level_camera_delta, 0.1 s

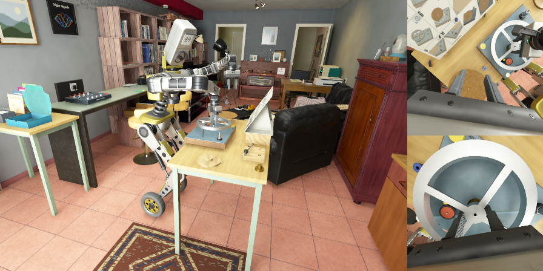R 84 477 1447, 0 100 -1, 44 -1 -90, 45. L 218 274 1637, 8 97 -24, -96 0 -28, 43. Base. Camera 581, 1 37 93, 100 -2 0

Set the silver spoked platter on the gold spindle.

R500509500500500500487 L500500500 B500500500
